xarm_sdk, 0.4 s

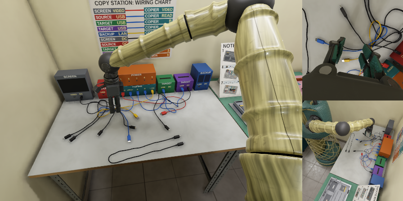R 713 -25 914, 0 7 -100, 100 -2 0, 52. Base. Head -18 40. Camera 131 -27 1413, 73 -24 -64, -31 -95 0
arm.set_servo_cartesian([712.9, -25.0, 914.1, 180.0, -4.2, 88.7])
arm.set_gripper_position(394)
base.move(0.0, 0.0, 0.0)
head.move(-18.3, 40.0)

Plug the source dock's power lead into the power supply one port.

arm.set_servo_cartesian([676.1, 42.5, 913.9, 179.9, -3.9, 123.5])
